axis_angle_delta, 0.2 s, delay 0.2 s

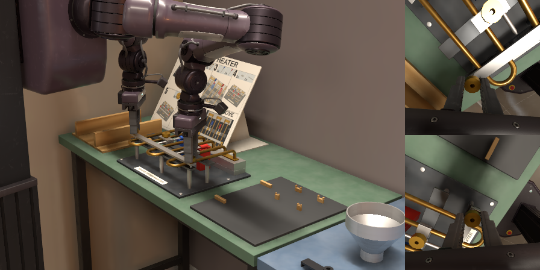R 356 -166 103, 0 0 -100, -92 -38 0, 24. L 405 115 103, 0 0 -100, -81 -59 0, 23. Base. Camera -755 -1248 702, 69 65 -33, 68 -73 0

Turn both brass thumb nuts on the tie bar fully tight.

right position: -0.1 0.0 0.1; rotation: 0.00 0.01 -1.00 55.0; gripper: 0.0
left position: 0.0 0.0 0.1; rotation: 0.00 0.01 -1.00 48.6; gripper: 0.0
base: 0.0 0.0 0.0
